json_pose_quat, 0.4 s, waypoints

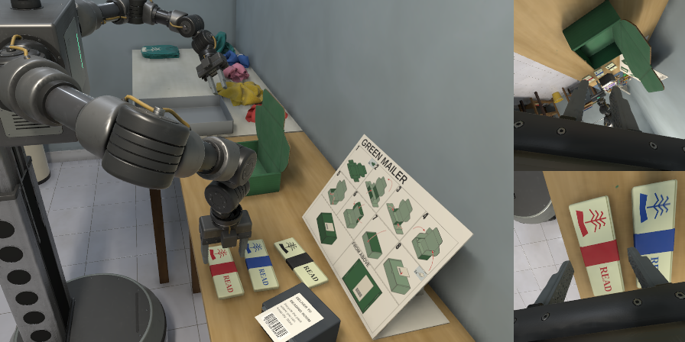R 437 -391 858, 0 15 -99, 100 3 0, 78. L 551 271 1029, 13 -81 -57, 74 -31 60, 32. Base. Camera 297 -1086 1529, 25 82 -52, 96 -26 5
{"right": {"position": [0.437, -0.391, 0.858], "rotation": [0.052, -0.693, -0.717, -0.051], "gripper": 0.078}, "left": {"position": [0.551, 0.271, 1.029], "rotation": [0.445, 0.796, 0.386, -0.137], "gripper": 0.032}, "base": [0.000, 0.000, 0.000]}

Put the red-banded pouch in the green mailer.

{"right": {"position": [0.436, -0.389, 0.818], "rotation": [0.050, -0.697, -0.714, -0.047], "gripper": 0.049}}
